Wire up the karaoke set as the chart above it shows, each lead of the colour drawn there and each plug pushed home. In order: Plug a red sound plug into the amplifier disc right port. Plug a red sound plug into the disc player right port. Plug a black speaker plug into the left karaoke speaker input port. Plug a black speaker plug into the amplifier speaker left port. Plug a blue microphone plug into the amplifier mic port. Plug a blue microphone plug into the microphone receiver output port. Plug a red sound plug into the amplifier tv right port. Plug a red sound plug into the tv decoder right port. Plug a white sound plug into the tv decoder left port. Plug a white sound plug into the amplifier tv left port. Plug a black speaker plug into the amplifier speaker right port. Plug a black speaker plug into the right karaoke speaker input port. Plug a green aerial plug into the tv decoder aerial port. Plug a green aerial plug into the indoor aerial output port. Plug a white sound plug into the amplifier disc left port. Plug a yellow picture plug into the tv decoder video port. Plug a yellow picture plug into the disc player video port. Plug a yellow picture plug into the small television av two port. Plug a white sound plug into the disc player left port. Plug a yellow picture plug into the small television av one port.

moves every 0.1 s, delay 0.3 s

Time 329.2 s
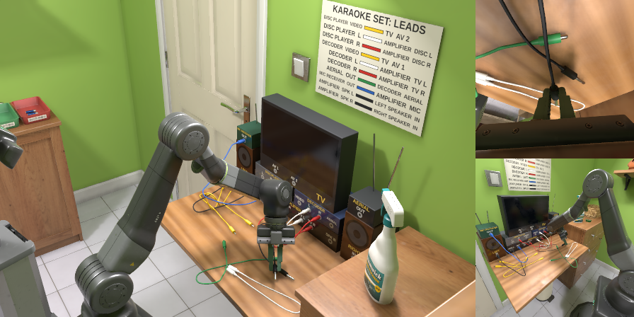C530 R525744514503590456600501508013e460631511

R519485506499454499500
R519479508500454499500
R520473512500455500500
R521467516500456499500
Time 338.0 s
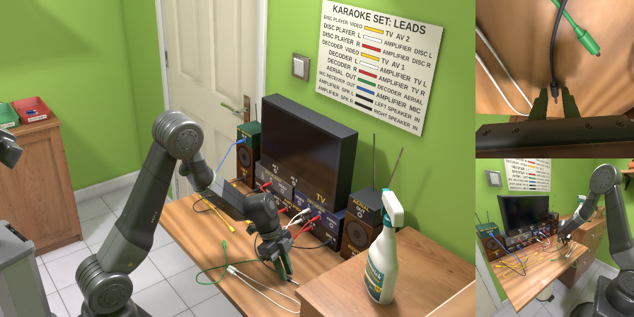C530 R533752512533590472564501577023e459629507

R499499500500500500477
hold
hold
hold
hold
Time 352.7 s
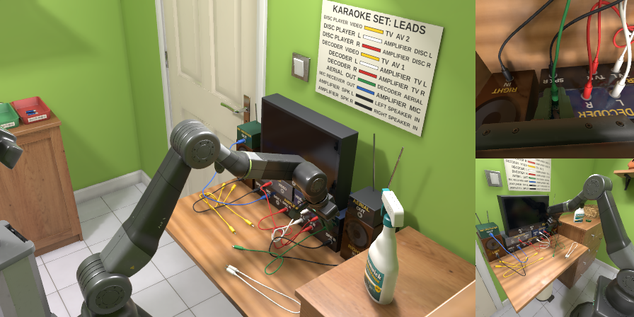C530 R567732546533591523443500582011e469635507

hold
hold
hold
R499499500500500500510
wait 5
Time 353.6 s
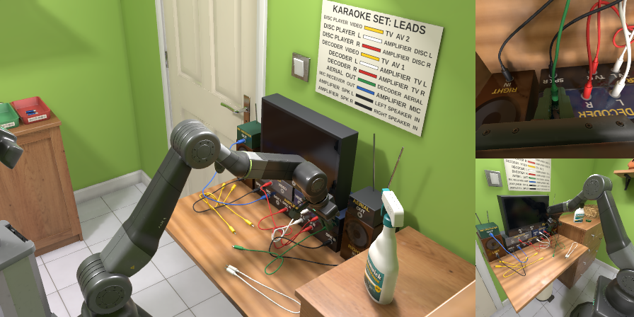C530 R567732546533592523443500582011e469635507

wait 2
R495492498501500499500
R491485495501499499500
R483479493500495500500
R475476494500488500500
R465479498500475500500
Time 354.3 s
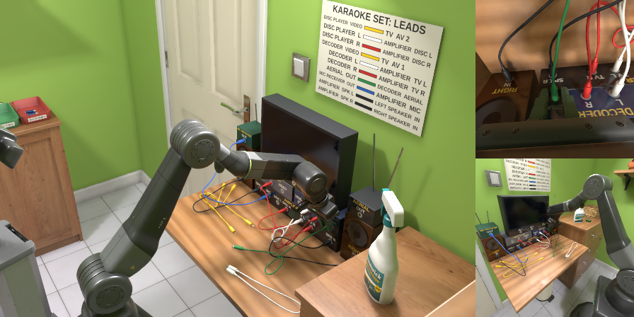C530 R567731546533591524443500582021e468634506

R458485502500464500500
R456489505501459500500
R455493505501457500500
R454498504501457500500
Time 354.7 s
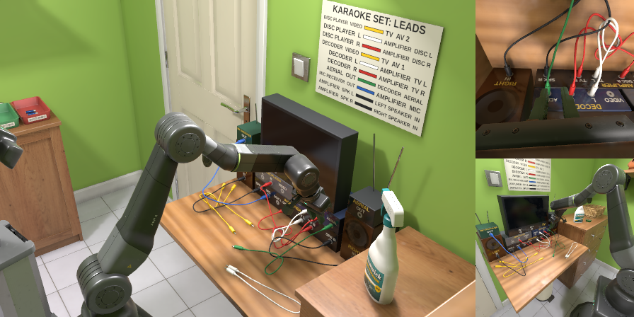C530 R554721544526591532422500562021e458626499

R454504503500457500500
R454512503500457501500
R454518502501457501500
R454526501501457501500
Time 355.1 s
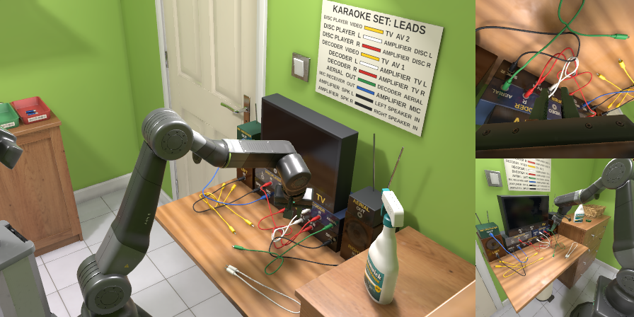C530 R534719545502591542400500503021e454623496

R455530500500458501500
R458531500500461501500
R464527499500465501500
R473520499500475501500
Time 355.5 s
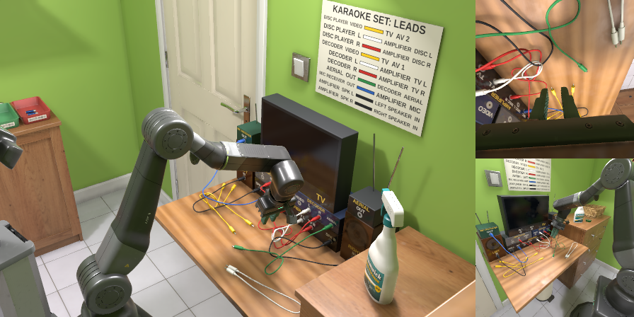C530 R517727546478590537415500448021e455624499

R483512499500484500500
R492505499500492500500
R497501500
hold
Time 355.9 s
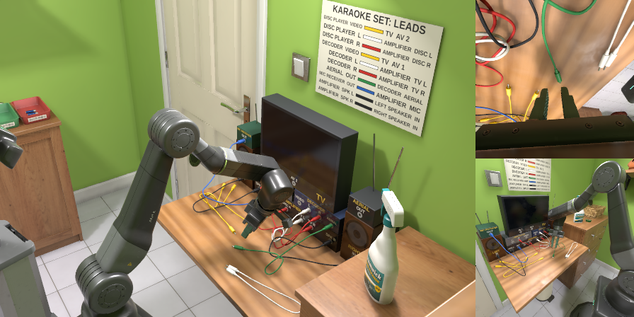C530 R501739546461590521452499413021e457627506

hold
R496507501500498500500
R493516502500496500500
R492522503500495500500
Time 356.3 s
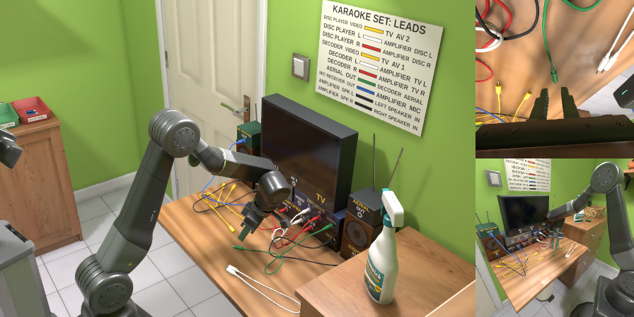C530 R499740546460590518458499409021e457628507

R492524502501495499500
R494520501
R497514500
R499507500500500500500
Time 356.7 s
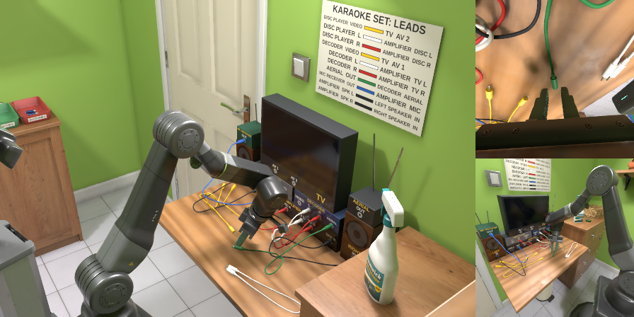C530 R497750547459590516465500406021e460631511

hold
hold
R499499499500500500479
hold
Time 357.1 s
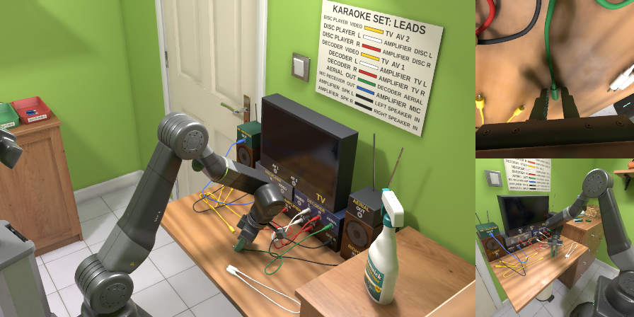C530 R496754547459590516465500406021e461633513

hold
hold
hold
hold
hold
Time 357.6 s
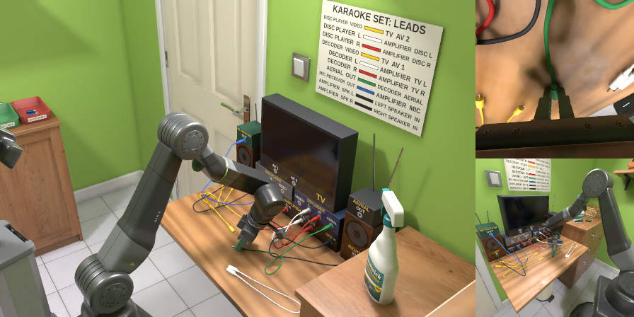C530 R496754547459590515465500406011e461633513

hold
R499491500
R500481499500502500500
R500470494500509500500
R501461487500519500500
R505459478500531500500
R509461471500539501500
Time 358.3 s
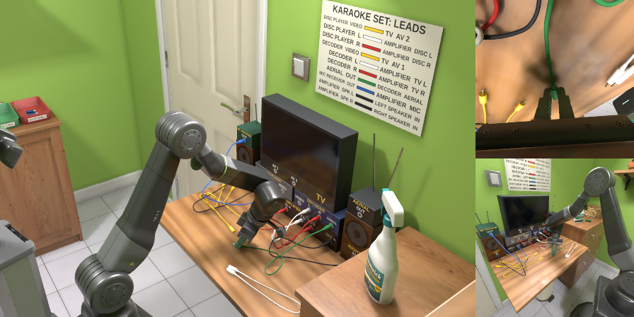C530 R496748547459590517462500407011e458629509

R519462469500541501500
R529462469500539500500
R537464470500535500500
R541466472500531500500
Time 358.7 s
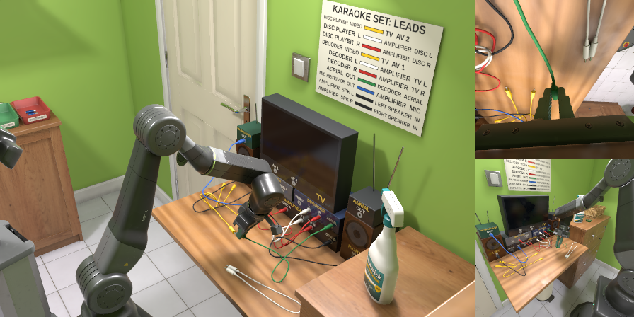C530 R499733538469590532427500431011e448620496

R545469475499529500500
R548471477499528500500
R552474480500529499500
R555478483500532499500
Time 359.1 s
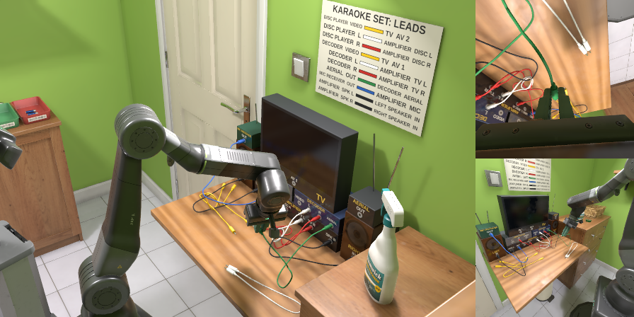C530 R514717525490589544402499480011e441616485

R558484490500534499500
R560490497500536499500
R561496503500538499500
R559501507500536499500
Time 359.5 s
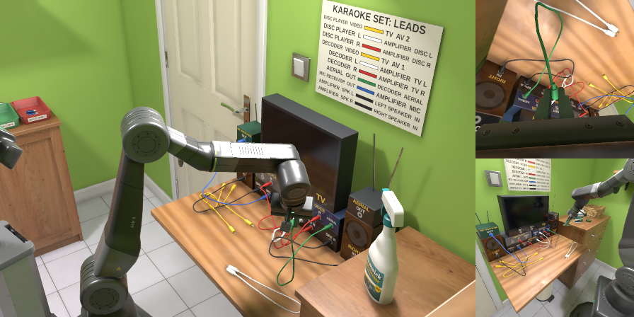C530 R538705516511590543403499526011e445617483

R549507511500526499500
R536510514500515499500
R524507513500507499500
R515503510
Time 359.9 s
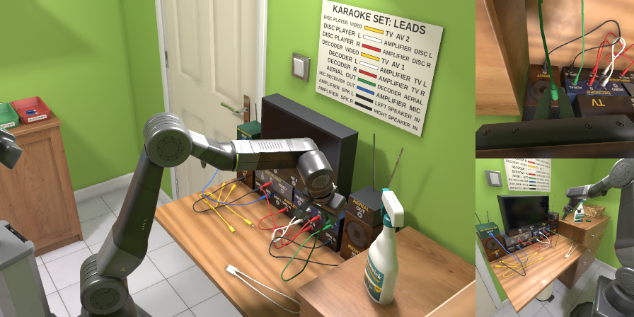C530 R568703516533590529435499576011e461625489

R506500506
R500500503
hold
hold
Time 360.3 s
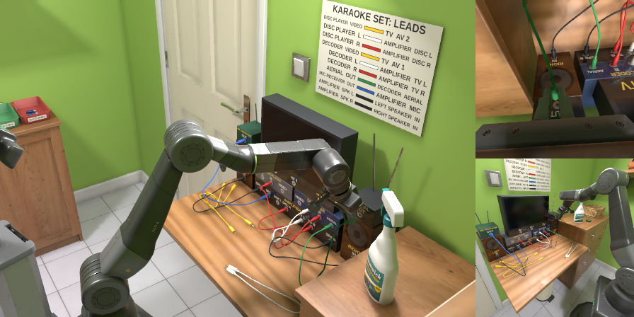C530 R578706521536590526443500582011e467629493

hold
hold
hold
hold
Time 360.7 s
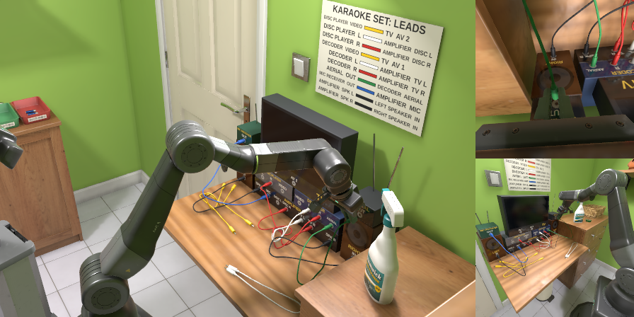C530 R578706522536589526443500582011e467630493

hold
R502498502
R504498505499500500500
R505498505
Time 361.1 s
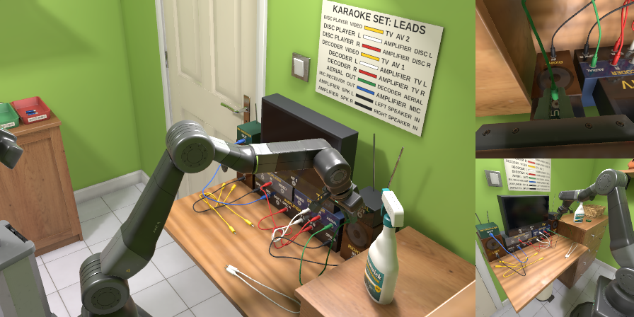C530 R578706522536589526443500582011e467630493

R504499504500500500500
R503498503
R503499502
R502499502
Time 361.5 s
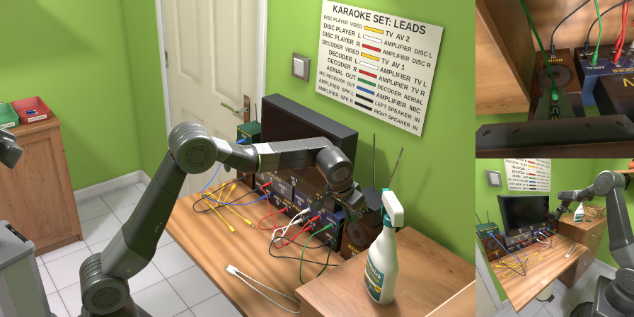C530 R580706523536590525443500582011e469631494

hold
R500499501
hold
hold
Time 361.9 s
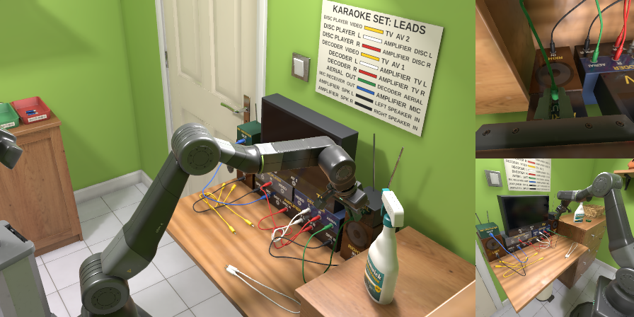C530 R581706524536590525443500582011e471632495

R503499503
R506499505
R508499507
R510499508
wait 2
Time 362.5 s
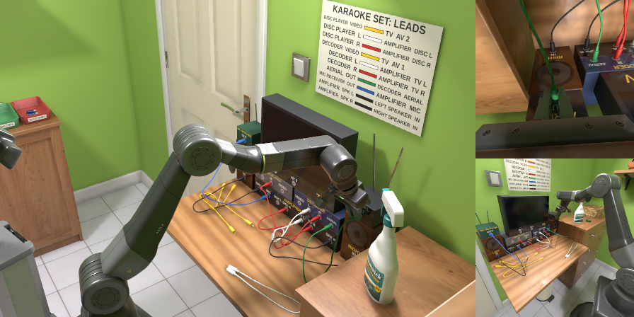C530 R582706525535590525443500582011e472633495

R503499503
R501499501
R500499501
hold
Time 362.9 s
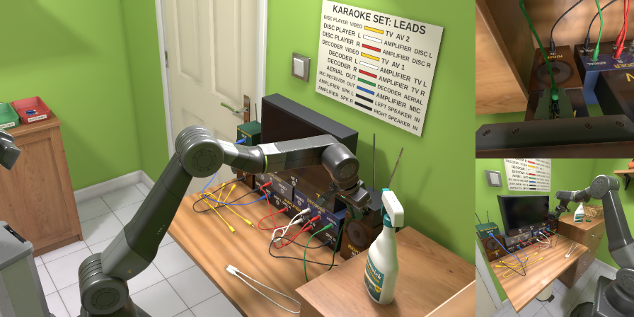C530 R583706525535591524443500582011e473634496

hold
hold
R499499500500500500500
hold
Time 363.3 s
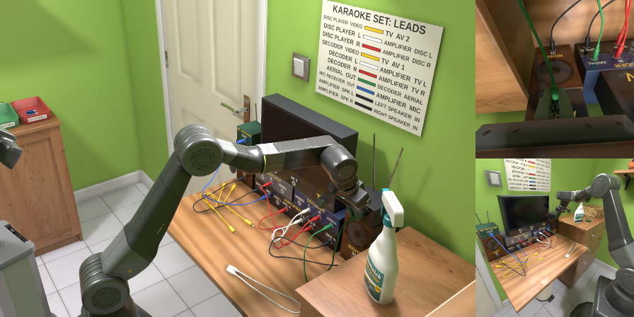C530 R583706525535590525443500582011e472634496

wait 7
R498499500500500500510
hold
hold
hold
hold
hold
